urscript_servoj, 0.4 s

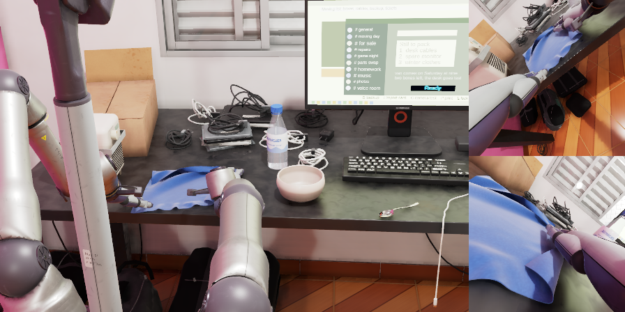R joints -18 94 41 -119 15 106, 784 129 702, 31 10 -94, 91 25 33, 33, tips 61 114 82, 33 159 105, 5 169 111, -22 160 106. L joints 18 37 129 -151 28 138, 504 291 749, -8 -1 -100, -97 -22 8, 33, tips 61 -114 82, 33 -159 106, 5 -170 112, -22 -160 106. Camera -775 -554 1675, 83 35 -43, 36 -93 -5
servoj([-0.3075, 1.6432, 0.7171, -2.0788, 0.2536, 1.8475]) # right
rq_move(175) # right
set_thumb([0.061, 0.114, 0.082]) # right
set_index([0.033, 0.159, 0.105]) # right
set_middle([0.005, 0.169, 0.111]) # right
set_ring([-0.022, 0.160, 0.106]) # right
servoj([0.3171, 0.6431, 2.2483, -2.6404, 0.4910, 2.4106]) # left
rq_move(175) # left
set_thumb([0.061, -0.114, 0.082]) # left
set_index([0.033, -0.159, 0.106]) # left
set_middle([0.005, -0.170, 0.112]) # left
set_ring([-0.022, -0.160, 0.106]) # left

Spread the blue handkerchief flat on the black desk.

servoj([-0.3085, 1.6430, 0.7191, -2.0644, 0.2551, 1.8372]) # right
set_index([0.034, 0.159, 0.106]) # right
set_middle([0.005, 0.170, 0.112]) # right
set_ring([-0.023, 0.160, 0.106]) # right
servoj([0.3151, 0.6495, 2.2432, -2.5898, 0.4687, 2.3756]) # left
rq_move(182) # left
set_index([0.034, -0.158, 0.106]) # left
set_middle([0.005, -0.164, 0.118]) # left
